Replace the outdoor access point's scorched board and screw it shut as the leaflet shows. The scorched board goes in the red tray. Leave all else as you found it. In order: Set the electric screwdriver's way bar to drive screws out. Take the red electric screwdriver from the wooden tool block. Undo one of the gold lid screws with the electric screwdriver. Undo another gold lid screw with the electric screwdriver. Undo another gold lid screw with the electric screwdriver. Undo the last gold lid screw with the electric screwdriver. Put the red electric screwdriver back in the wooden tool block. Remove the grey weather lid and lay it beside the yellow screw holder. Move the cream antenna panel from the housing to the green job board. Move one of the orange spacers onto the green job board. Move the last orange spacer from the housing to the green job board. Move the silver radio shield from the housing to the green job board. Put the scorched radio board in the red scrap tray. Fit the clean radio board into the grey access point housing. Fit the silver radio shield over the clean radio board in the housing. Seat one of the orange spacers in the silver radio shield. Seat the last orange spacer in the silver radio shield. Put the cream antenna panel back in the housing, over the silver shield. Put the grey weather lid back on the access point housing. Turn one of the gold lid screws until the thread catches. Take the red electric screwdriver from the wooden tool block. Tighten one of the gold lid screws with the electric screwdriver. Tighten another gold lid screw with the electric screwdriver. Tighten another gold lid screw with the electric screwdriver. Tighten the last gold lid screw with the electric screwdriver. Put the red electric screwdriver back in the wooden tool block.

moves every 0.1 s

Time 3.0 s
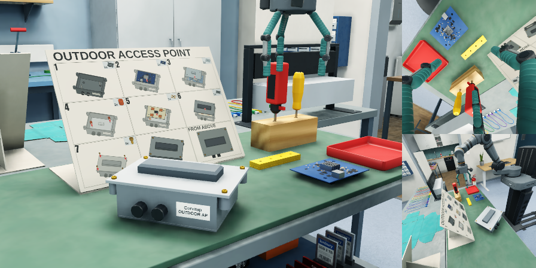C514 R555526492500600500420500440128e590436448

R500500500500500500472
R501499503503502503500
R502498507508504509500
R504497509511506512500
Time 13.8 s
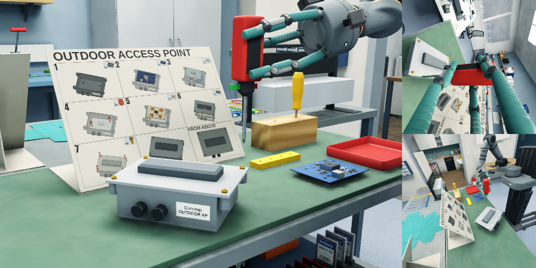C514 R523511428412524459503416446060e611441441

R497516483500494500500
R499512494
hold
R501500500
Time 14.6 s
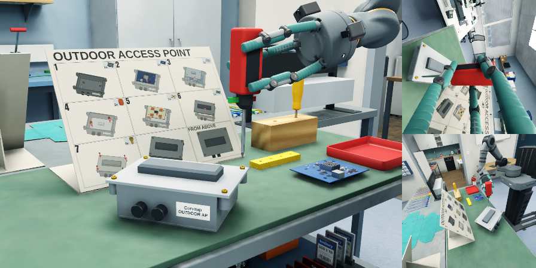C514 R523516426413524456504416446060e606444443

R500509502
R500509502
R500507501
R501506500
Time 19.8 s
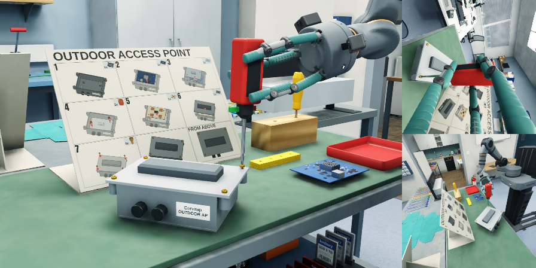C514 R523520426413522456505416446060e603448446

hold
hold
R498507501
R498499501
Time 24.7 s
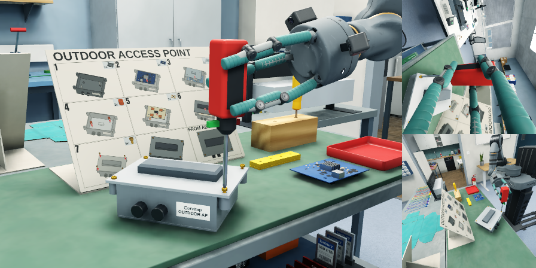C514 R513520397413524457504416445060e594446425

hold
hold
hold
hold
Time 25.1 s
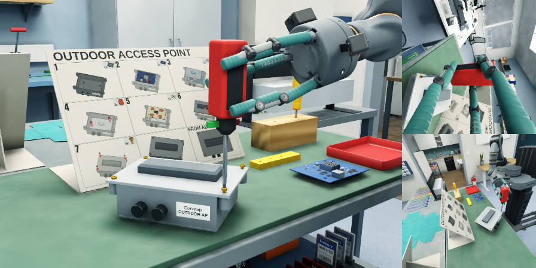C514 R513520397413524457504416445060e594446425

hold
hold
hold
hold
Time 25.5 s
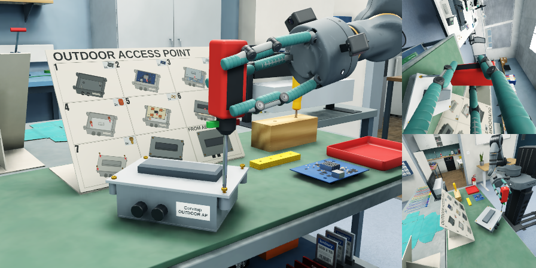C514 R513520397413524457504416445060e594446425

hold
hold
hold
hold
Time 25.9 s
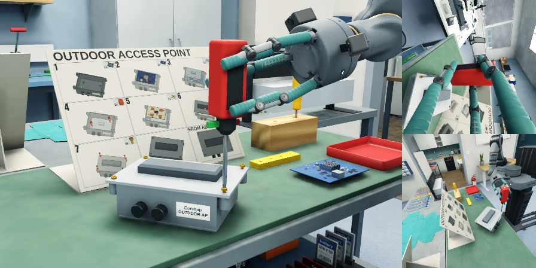C514 R513520397413524457504416445060e594446425

hold
hold
R498498500
R496488501
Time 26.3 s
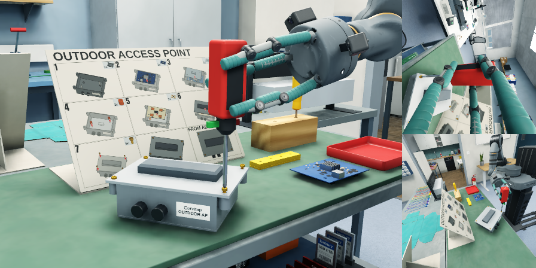C514 R513520397413525457503416446060e594445425

R486483504
R474486509
R460493514
R451499516
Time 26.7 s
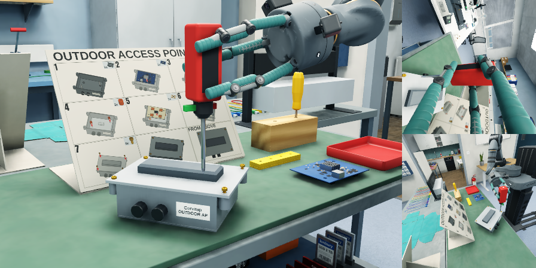C514 R502515401414525456503416446060e592444427

R448500517500501501500
R449499517
R451498517
R453499516
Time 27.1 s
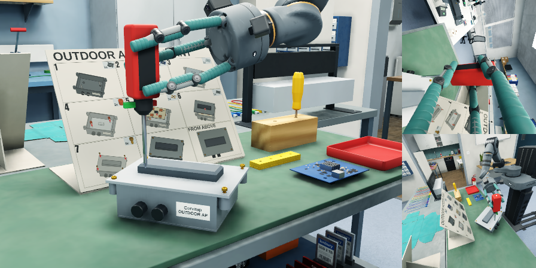C514 R479515408414525456504416446060e578449432

R464505513
R479509508
R492506504
hold
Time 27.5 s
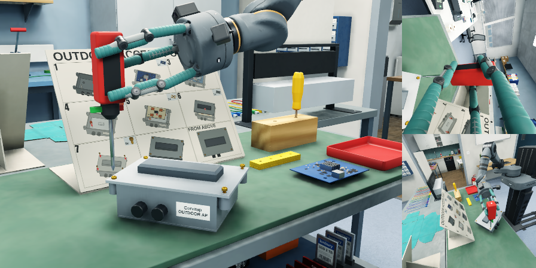C514 R468518412413525456503416446060e569455435

hold
hold
hold
R500501501
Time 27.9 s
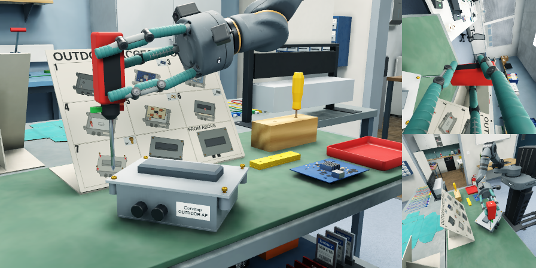C514 R468518412413525457503416446060e570455435

R500503502
R500505502
R500505501
R500506500e501507500
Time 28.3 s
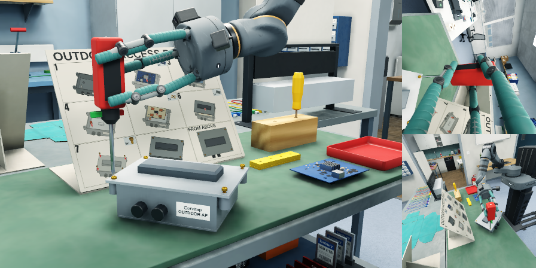C514 R468520413413524457503416446060e569456435

R501507500
R501507500
R500509500
hold
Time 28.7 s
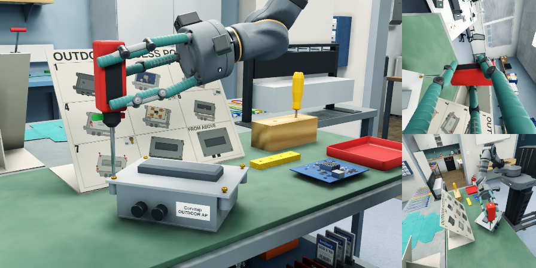C514 R469521413413524457504416446060e569458435

hold
hold
hold
hold
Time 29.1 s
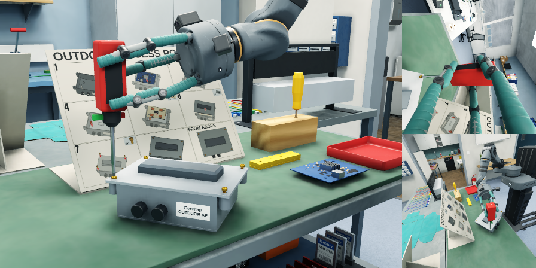C514 R469521413413524457504416446060e569458435

hold
hold
hold
R498509501
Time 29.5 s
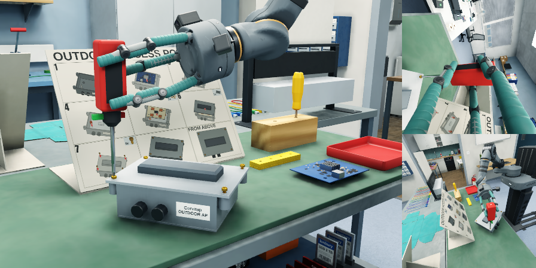C514 R469521413413524457504416446060e569458435

hold
hold
hold
hold
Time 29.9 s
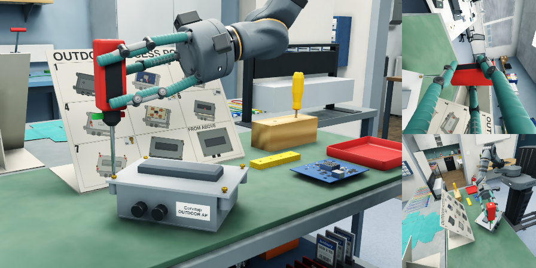C514 R469521413413524457504416446060e569458435

hold
hold
hold
R498510500
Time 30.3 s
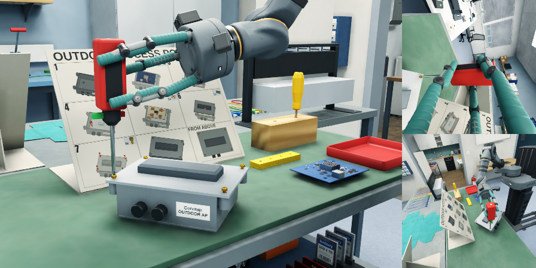C514 R469520413413524457504416446060e569458435

hold
hold
R498510501
hold
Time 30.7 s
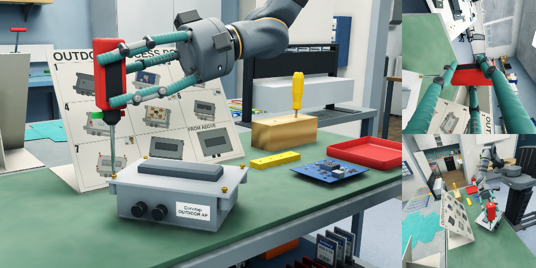C514 R469520413413524457504416446060e569458435

hold
hold
hold
hold
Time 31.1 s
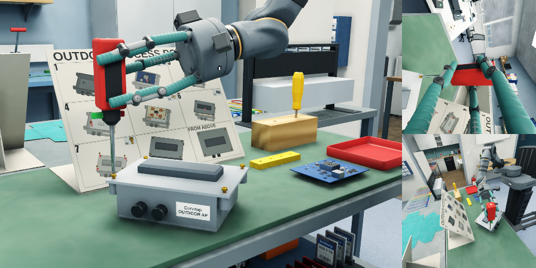C514 R469520413413524457504416446060e569458435

R499509501
hold
hold
hold
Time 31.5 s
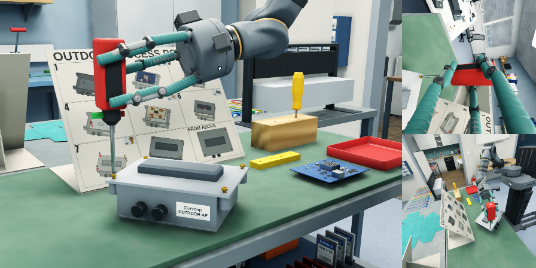C514 R469520413413524457504416446060e569458435

hold
hold
hold
hold
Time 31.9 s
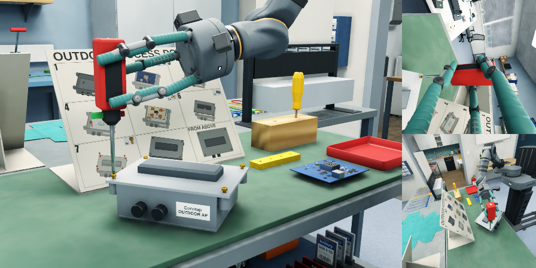C514 R469520413413524457504416446060e569458435

hold
hold
hold
hold
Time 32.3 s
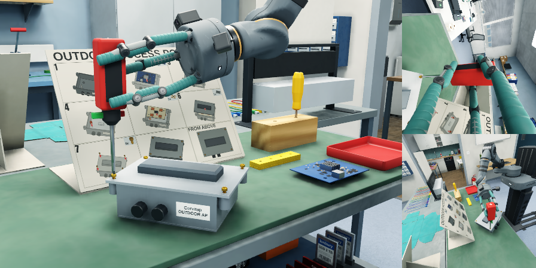C514 R469520413413524457504416446060e569458435

hold
R499499500
R499490502
R502484510
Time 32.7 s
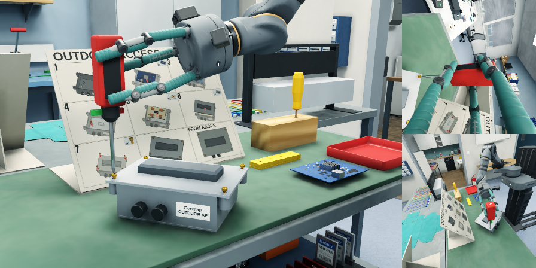C514 R468518414413525457503416446060e570456435

R508484520
R512491534
R514497544
R514500547
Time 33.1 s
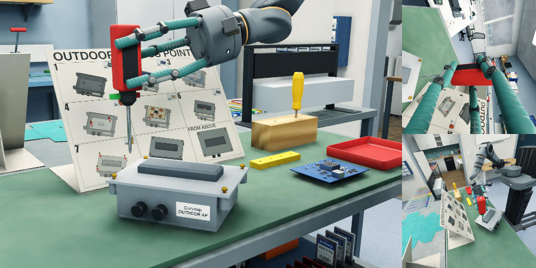C514 R474515429413525457503416446060e575454442

R514501544
R511505531
R506509518
R502507507
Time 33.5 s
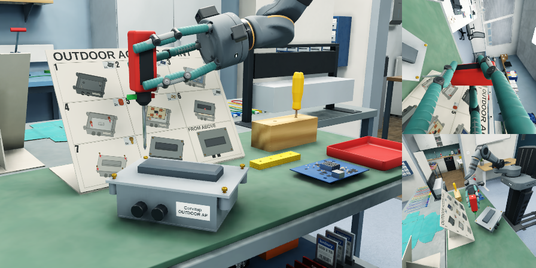C514 R478518441413524456503416446060e577457451

R500503502
hold
hold
R501503500
R501507499
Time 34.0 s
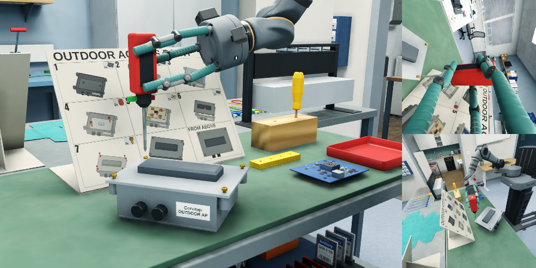C514 R478519441413525457503416446060e577458452

R501508499
R501507499
R501507500
R500508500
